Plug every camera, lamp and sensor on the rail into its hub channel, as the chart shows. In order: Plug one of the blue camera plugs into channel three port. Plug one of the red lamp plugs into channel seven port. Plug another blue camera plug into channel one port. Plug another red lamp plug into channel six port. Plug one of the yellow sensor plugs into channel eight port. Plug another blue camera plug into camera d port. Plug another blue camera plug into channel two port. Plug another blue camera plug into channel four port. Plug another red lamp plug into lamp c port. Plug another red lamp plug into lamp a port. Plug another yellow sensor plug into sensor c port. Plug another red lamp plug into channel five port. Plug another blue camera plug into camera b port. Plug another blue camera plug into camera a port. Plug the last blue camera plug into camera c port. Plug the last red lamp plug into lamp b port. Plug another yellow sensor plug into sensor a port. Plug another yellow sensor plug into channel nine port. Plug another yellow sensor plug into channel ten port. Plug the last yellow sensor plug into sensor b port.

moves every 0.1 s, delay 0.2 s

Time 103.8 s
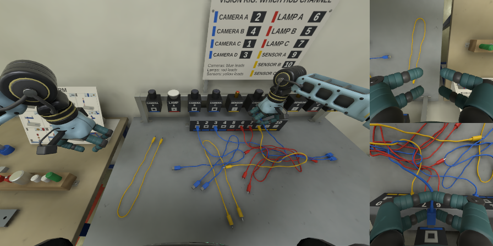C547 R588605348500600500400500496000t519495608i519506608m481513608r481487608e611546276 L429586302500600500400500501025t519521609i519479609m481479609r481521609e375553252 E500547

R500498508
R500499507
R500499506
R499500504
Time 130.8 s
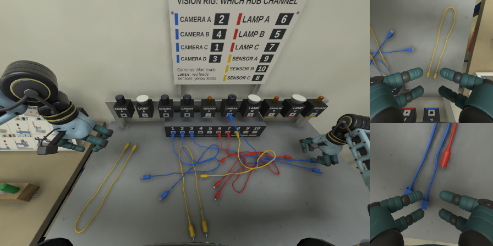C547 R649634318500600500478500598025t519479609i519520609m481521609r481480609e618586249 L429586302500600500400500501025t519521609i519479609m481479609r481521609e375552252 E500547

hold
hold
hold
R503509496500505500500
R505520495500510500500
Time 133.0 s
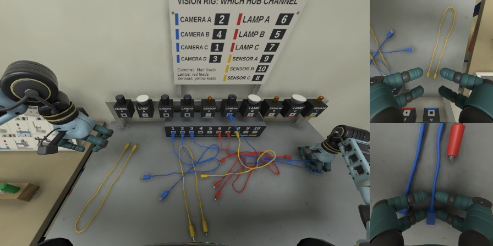C547 R652647317500600500493500600007t519489609i519512609m481515609r481485609e616590249 L429586302500600500400500501025t519521609i519479609m481479609r481521609e375552252 E500547

Rt500505500i500495500
Rt500505500i500495500
Rt500504497i500493495m500492496r500508496
Rt500509492i500485488m500484489r500516489
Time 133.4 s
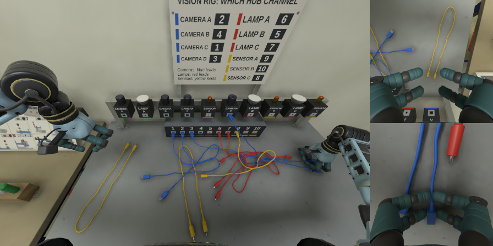C547 R652647317500600500493500600000t519493610i519509610m481516609r481484609e616590249 L429586302500600500400500501025t519521609i519479609m481479609r481521609e375552252 E500547

Rt500513487i500480481m500480483r500520483
R500501499t500512489i500481483m500482485r500518485
R500497498e498503500
R500493498i500484485
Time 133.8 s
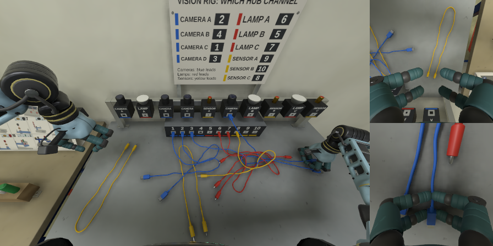C547 R652648317500600500493500600000t519495608i519507608m481513607r481487607e616590249 L429586302500600500400500501025t519521609i519479609m481479609r481521609e375552252 E500547

R500486499
R500480499
R499479499
R499482499
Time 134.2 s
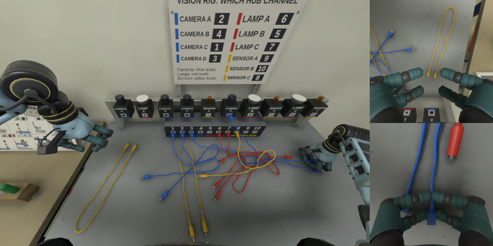C547 R652645316500600500493500600000t519495607i519506608m481513607r481488608e616589249 L429586302500600500400500501025t519521609i519479609m481479609r481521609e375552252 E500547

R500488499
R500494499
hold
hold
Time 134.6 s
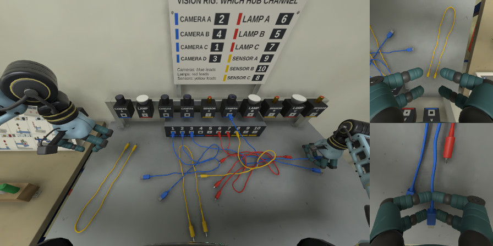C547 R652639316500600500493500600000t519495607i519506608m481513607r481488608e617588248 L429586302500600500400500501025t519521609i519479609m481479609r481521609e375552252 E500547

hold
R489493495500494500500
R477487491500486500500
R461478485500477500500
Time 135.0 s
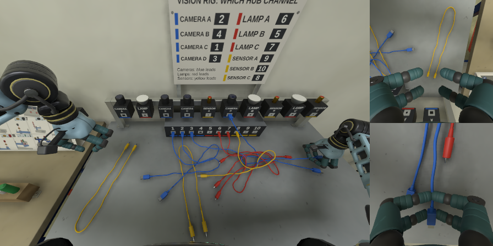C547 R651638316500600500491500600000t519495607i519506608m481513607r481488608e617588248 L429586302500600500400500501025t519521609i519479609m481479609r481521609e375552251 E500547

R448473481500470500500
R438472480500466501500
R434475482499465501500e508488475
R430483486499467501500e510482484
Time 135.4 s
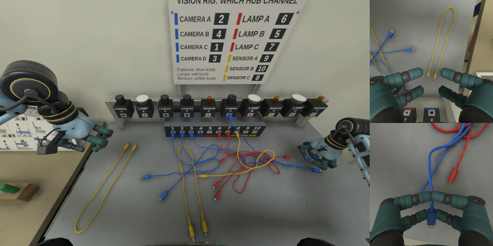C547 R635630311501600501460500592000t519495607i519506608m481513607r481488607e619588237 L429586302500600500400500501025t519521609i519479609m481479609r481521609e375552252 E500547

R428490490499470501500
R426494493499472502500e506488503
R426495494499473502500e507483512
R426496495499474502500
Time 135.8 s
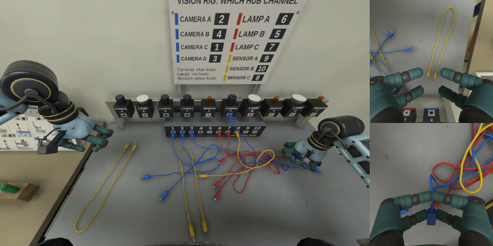C547 R610625308502600501428501570000t519495607i519506608m481513607r481488607e622583233 L429586302500600500400500501025t519521609i519479609m481479609r481521609e375552252 E500547

R427497496499475502500
R427498501499477503500
R427499506500480502500i500484485e478527544
R426501511500482502500e473525550
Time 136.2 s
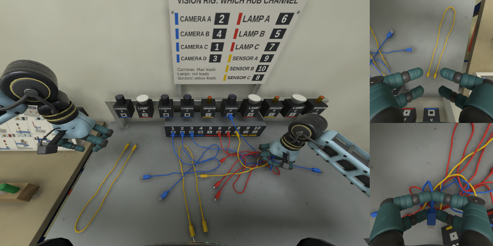C547 R584624307502600500411502545000t519495607i519506608m481513607r481488607e622582242 L429586302500600500400500501025t519521609i519479609m481479609r481521609e375552252 E500547

R427501514500484501500e470517554
R427502515500485501500e465514554
R428503517501485501500e462509553
R431508521501485501500e457508549
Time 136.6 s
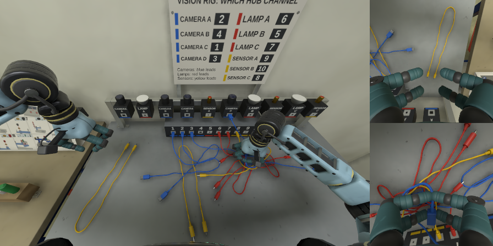C547 R559625312501600499403501526000t519495607i519506608m481513608r481488607e611590260 L429586302500600500400500501025t519521609i519479609m481479609r481521609e375552252 E500547

R435513526502484501500
R440520532503484501500
R445524536504485501500
R457524538503488501500
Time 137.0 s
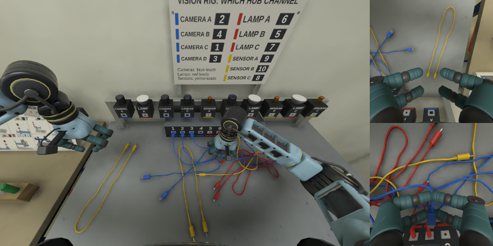C547 R536630321501600500400501507000t519495607i519506608m481513608r481488607e595593277 L429586302500600500400500501025t519521609i519479609m481479609r481521609e375552251 E500547

R470520537503491501500
R484513530
R493507520
R498504511502499501500
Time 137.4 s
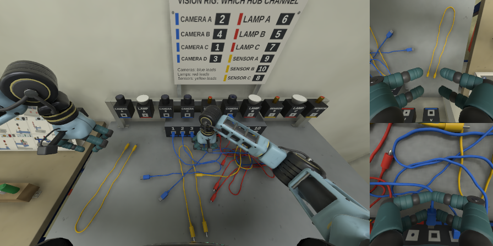C547 R524637334501600502400501495000t519495607i519506608m481513608r481488607e582593284 L429586301500600500400500501025t519521609i519479609m481479609r481521609e376552251 E500547

R500502505
hold
hold
hold
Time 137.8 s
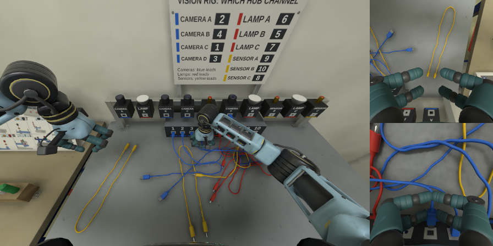C547 R523638337500600503400500494000t519495607i519506607m481513608r481488607e580593285 L429586301500600500400500501025t519521609i519479609m481479609r481521609e375552251 E500547

hold
hold
R501499499
R502499499
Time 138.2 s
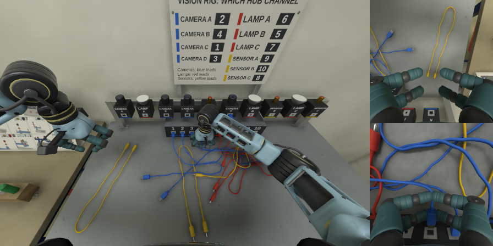C547 R523638337500600503400500494000t519495607i519506607m481513608r481488607e580593285 L429586301500600500400500501025t519521609i519479609m481479609r481521609e375552251 E500547

hold
hold
hold
R501500505
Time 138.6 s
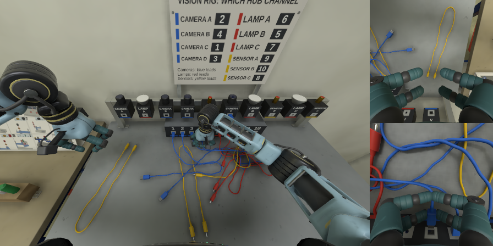C547 R523638337500600503400500495000t519495607i519506607m481513608r481488607e581593285 L429586301500600500400500501025t519521609i519479609m481479609r481521609e375552251 E500547

R501500510
R500499512
R500499510
R500499508
R501499507
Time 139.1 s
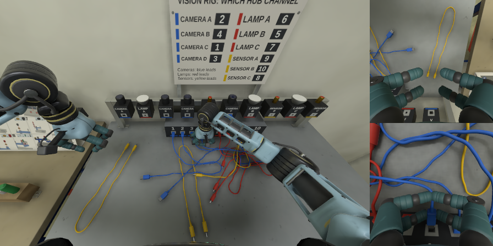C547 R523638341500600503400500494000t519495607i519506607m481513608r481488607e579591287 L429586301500600500400500501025t519521609i519479609m481479609r481521609e375552251 E500547

hold
hold
R501500502
hold
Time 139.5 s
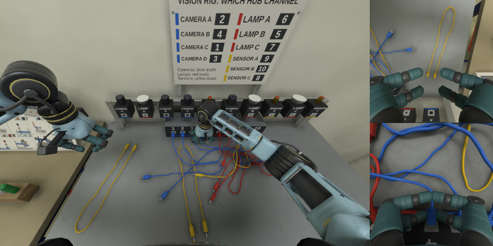C547 R523638343500600503400500494000t519495607i519506607m481513608r481488607e578591288 L429586302500600500400500501025t519521609i519479609m481479609r481521609e375552252 E500547

hold
R501499503
R501499506
R501500509
R501499511
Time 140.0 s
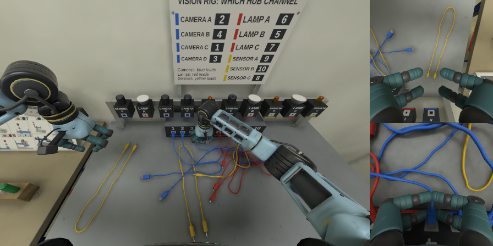C547 R523638344500600504400500494000t519495607i519506607m481513608r481488607e577591288 L429586302500600500400500501025t519521609i519479609m481479609r481521609e375552252 E500547

R501499510
hold
hold
hold
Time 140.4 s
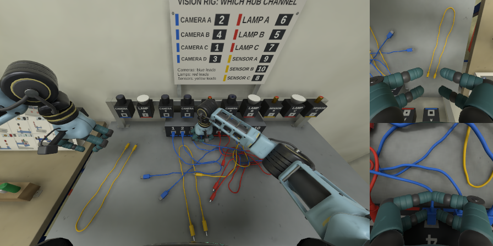C547 R523638346500600503400500494000t519495607i519506607m481513608r481488607e576590290 L429586302500600500400500501025t519521609i519479609m481479609r481521609e376553253 E500547

R502500502t500508493i500487488m500484488r500515488
R502498498t500499497i500497495m500492494r500507494
R502489492t500489501i500510501m500503500r500496500
R503477484499501500500t500486502i500515502m500507501r500492502
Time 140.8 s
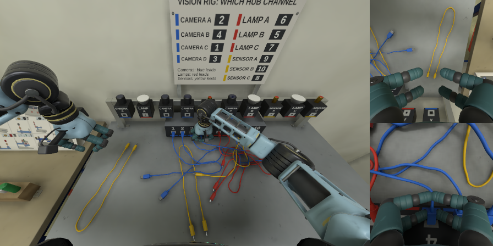C547 R523638346500600504400500494000t519495607i519506607m481513608r481488607e576590289 L429586302500600500400500501025t519521609i519479609m481479609r481521609e376553253 E500547

R508459473499503500500t500486503i500516503m500507501r500492502
R515446465500505500500t500492501i500509501r500494501e528484499
R522440463500508500500t500497500r500497500e538468501
R527440465499510500500i500501500m500501500r500499500e543454501
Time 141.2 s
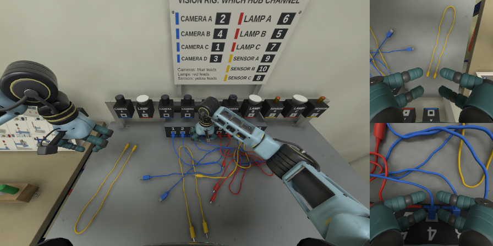C547 R525629339500600504400500496023t519480609i519519609m481519609r481481609e583588287 L429586301500600500400500501025t519521609i519479609m481479609r481521609e375552251 E500547

R532441467498512500500t500501500i500499500e544447497
R537444468497514500500e544444490
R549456474497519500500r500501500e546451478
R561471481497524500500e546465467
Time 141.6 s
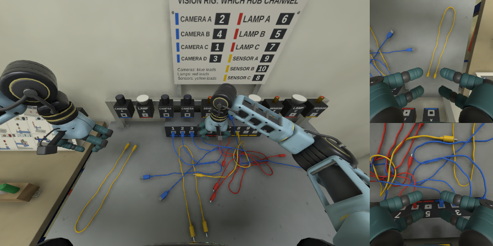C547 R534607327500600505400500509026t519479609i519521609m481521609r481479609e599571286 L429586302500600500400500501025t519521609i519479609m481479609r481521609e375552251 E500547

R570485489497528500500e542479460
R574494495497530500500 Le500503503
R576498498498531500500
R574499500499530500500e526498458
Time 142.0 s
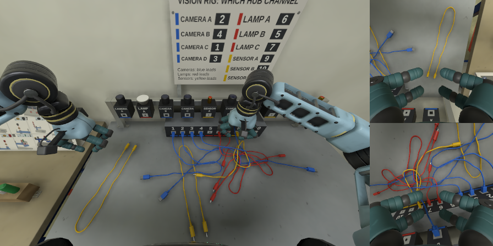C547 R555598322501600503407500537025t519480609i519520609m481521609r481480609e615561273 L429586302500600500400500501025t519521609i519479609m481479609r481521609e375553251 E500547

R563499499499525500500e515515469
R551499498499521500500e505528481
R543501498499518499500e501529487
R543501499499518499500e501523487
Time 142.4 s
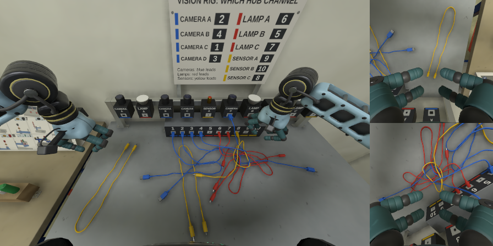C547 R579597322500600501425499566025t519480609i519520609m481521609r481480609e621565260 L429586302500600500400500501025t519521609i519479609m481479609r481521609e375553252 E500547

R553502499500521499500e502518484
R563507498500525499500e504514480
R564522497499526499500e505510478
R558539497499523499500e505507478
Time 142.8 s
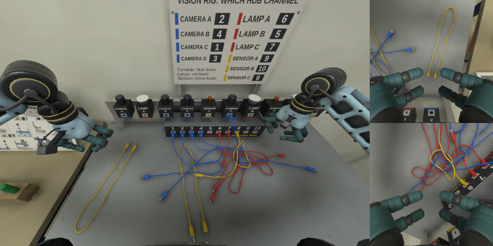C547 R596598322500600501443499582025t519480609i519520609m481521609r481480609e622571254 L429586302500600500400500501025t519521609i519479609m481479609r481521609e375553251 E500547

R548553497500519499500e503509480
R539561497500516499500e502509482
R530562497500513499500
R524557497500510499500e496516492
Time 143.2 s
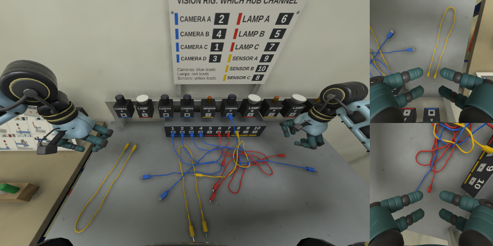C547 R615612322499600500467500594025t519480609i519520609m481521609r481480609e623574247 L429586302500600500400500501025t519521609i519479609m481479609r481521609e375553252 E500547

R515543498e495516496
R508529498501503499500e496512497
R503515498
R500507498
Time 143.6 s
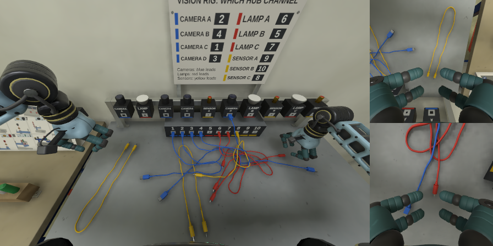C547 R623630321499600499477500597025t519480609i519520609m481521609r481480609e622579245 L429586302500600500400500501025t519521609i519479609m481479609r481521609e375553252 E500547

R499502499
hold
hold
hold
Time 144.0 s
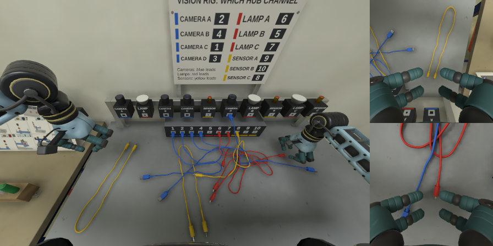C547 R623633321500600500478500598025t519480609i519520609m481521609r481480609e622580244 L429586302500600500400500501025t519521609i519479609m481479609r481521609e375553252 E500547

hold
hold
hold
R499499499
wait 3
R495502500500501500500
R491506502500502499500e492515505
R486510505500502499500e484529508
R483512506500503500500e479536510
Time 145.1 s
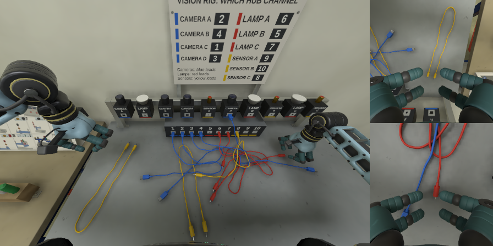C547 R622634321500600500478500598025t519480609i519520609m481521609r481480609e621581245 L429586302500600500400500501025t519521609i519479609m481479609r481521609e375553252 E500547

R485511505500503500500e481530509
R489509504e486520506
R494510502e491512503
R498514500
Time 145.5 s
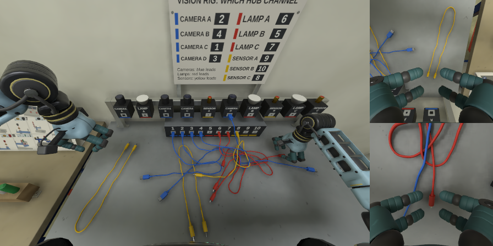C547 R617638323500600500482500598025t519480609i519520609m481521609r481480609e615592248 L429586302500600500400500501025t519521609i519479609m481479609r481521609e375553252 E500547

R499518499
R500519499
R500516499
R500513499
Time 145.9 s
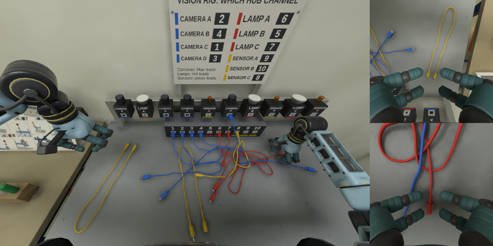C547 R616643324500600500482500598025t519480609i519520609m481521609r481480609e613594248 L429586302500600500400500501025t519521609i519479609m481479609r481521609e375553252 E500547

R499508498
hold
hold
R500502499i500501501m500500501
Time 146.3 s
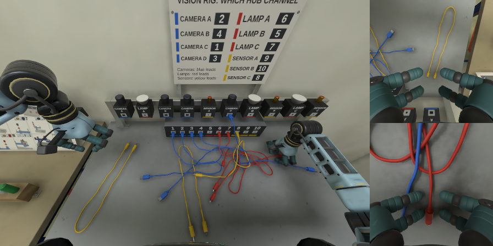C547 R617647324500600500482500598024t519480609i519520609m481521609r481480609e613595248 L429586302500600500400500501025t519521609i519479609m481479609r481521609e375553252 E500547

Rr500499501
Rt500504501i500496501m500496501r500504501
hold
Rt500505500i500495500m500495500r500505500
Rt500505500i500495500m500495500r500505500
Rt500505500i500495500m500495500r500505500
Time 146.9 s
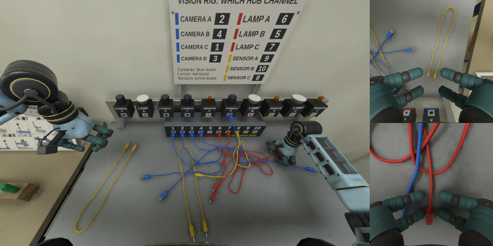C547 R617647324500600500482500598017t519483609i519517609m481518609r481483609e613595248 L429586302500600500400500501025t519521609i519479609m481479609r481521609e375553252 E500547

Rt500505500m500496500r500505500
Rt500504501i500496501m500501501r500499501
Rt500505500i500496500r500499500
Rt500505500i500496500
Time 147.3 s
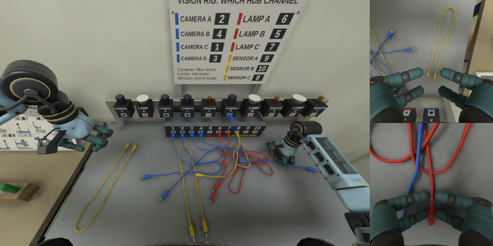C547 R617647324500600500482500598006t519489609i519512609m481514609r481487609e613595248 L429586302500600500400500501025t519521609i519479609m481479609r481521609e375553252 E500547

Rt500505500i500495500
Rt500502498i500497498m500497498r500503498
Rt500506495i500489492m500488493r500511493
Rt500511490i500483485m500482486r500518486
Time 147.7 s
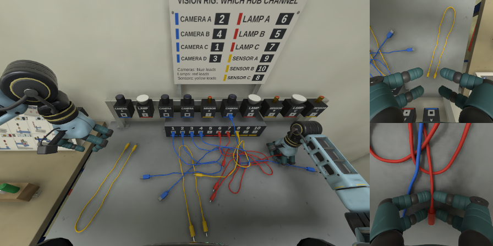C547 R617647324500600500482500598001t519493610i519510609m481515609r481486609e613595248 L429586302500600500400500501025t519521609i519479609m481479609r481521609e375553252 E500547

Rt500512490i500482484m500482485r500518485
R500500499
R500497499
R500493499i500483485
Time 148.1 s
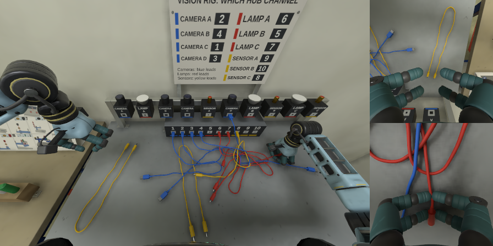C547 R617647324500600500482500598000t519493608i519508608m481512608r481489607e613595248 L429586302500600500400500501025t519521609i519479609m481479609r481521609e375553252 E500547

R500486499
R500480499
R500479499
R500482499
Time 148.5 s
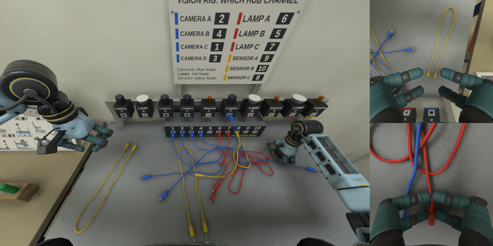C547 R616644324500600500482500598000t519493608i519508608m481512608r481489607e613594247 L429586302500600500400500501025t519521609i519479609m481479609r481521609e375553252 E500547

R500489499
hold
hold
hold
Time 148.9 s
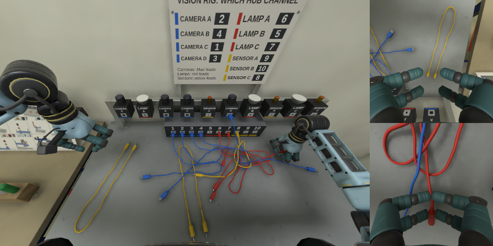C547 R617639324500600500482500598000t519493608i519508608m481512608r481489607e614593248 L429586302500600500400500501025t519521609i519479609m481479609r481521609e375553252 E500547

R501487499500495500500
R503474500500489500500
R506456501500480500500
R508444502500474500500
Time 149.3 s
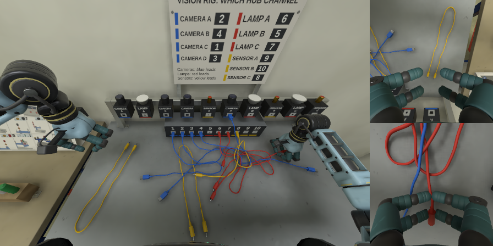C547 R617637324500600500479500598000t519493608i519508608m481512608r481489607e615591248 L429586302500600500400500501025t519521609i519479609m481479609r481521609e375553252 E500547

R510439502500468500500e515465509
R511440502500463501500e516458508
R512450502500460501500e515456506
R513461501499459501500e511463504
